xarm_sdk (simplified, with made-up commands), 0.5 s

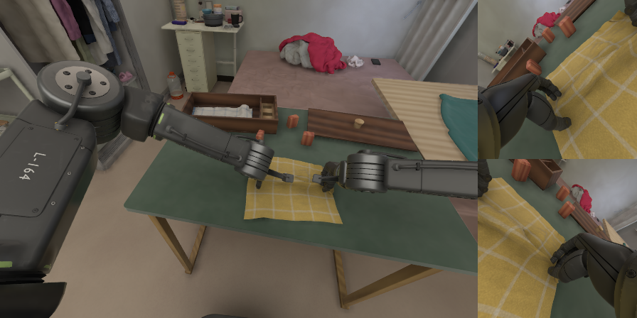R 491 -209 19, 0 1 -100, 99 -12 0, 0, tips 14 29 104, 19 46 105, 5 37 105, -9 35 48, -18 34 44. L 508 -23 12, 0 0 -100, -99 12 0, 43, tips 12 -11 104, 19 -67 105, 5 -67 105, -8 -34 55, -18 -33 50. Base. Camera 133 6 480, 69 6 -72, 9 -100 0
right.set_servo_cartesian([490.8, -209.1, 18.7, 179.9, -0.3, 83.3])
right.set_gripper_position(0)
right.move_thumb(13.5, 29.3, 103.9)
right.move_index(18.8, 46.4, 104.6)
right.move_middle(4.5, 37.3, 105.2)
right.move_ring(-8.9, 35.3, 48.2)
right.move_little(-18.1, 34.5, 43.9)
left.set_servo_cartesian([507.6, -22.7, 12.2, -179.8, 0.2, -96.8])
left.set_gripper_position(453)
left.move_thumb(12.5, -11.4, 104.3)
left.move_index(19.5, -66.9, 105.0)
left.move_middle(5.4, -67.0, 104.9)
left.move_ring(-8.4, -34.2, 55.1)
left.move_little(-18.1, -33.2, 49.7)
base.move(0.0, 0.0, 0.0)

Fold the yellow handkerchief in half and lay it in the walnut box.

right.set_servo_cartesian([490.8, -209.2, 18.3, 179.9, -0.3, 83.3])
right.move_thumb(12.8, 32.3, 102.7)
right.move_index(18.8, 46.3, 104.6)
right.move_middle(5.0, 34.6, 103.6)
right.move_ring(-9.1, 35.5, 48.0)
right.move_little(-17.7, 34.5, 43.8)
left.set_servo_cartesian([507.6, -22.6, 10.3, -180.0, 0.1, -96.8])
left.set_gripper_position(218)
left.move_thumb(12.4, -17.9, 104.4)
left.move_index(19.5, -60.4, 105.1)
left.move_middle(5.4, -58.9, 104.9)
left.move_ring(-8.4, -34.1, 55.0)
left.move_little(-17.9, -33.2, 49.8)
base.move(0.1, -0.1, 0.0)
